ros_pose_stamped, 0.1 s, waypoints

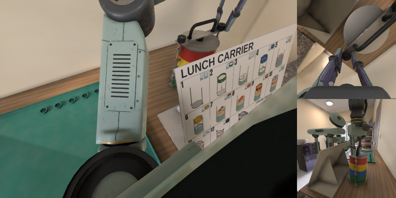R 464 -499 235, 0 0 -100, 80 60 0, 25. Base. Head -33 55. Camera 217 -40 438, 48 -31 -82, -54 -84 0
pose: {position: {x: 0.4639, y: -0.4985, z: 0.2348}, orientation: {x: 0.446, y: 0.895, z: -0.001, w: 0.001}}
gripper: {position: 0.0249}
base: {forward: 0.0000, left: 0.0000, turn_left: 0.000}
head: {pan: -0.576, tilt: 0.958}

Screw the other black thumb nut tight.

pose: {position: {x: 0.4639, y: -0.4979, z: 0.2353}, orientation: {x: 0.790, y: 0.612, z: -0.001, w: 0.001}}
gripper: {position: 0.0201}
base: {forward: 0.0000, left: -0.0001, turn_left: 0.000}
head: {pan: -0.572, tilt: 0.957}
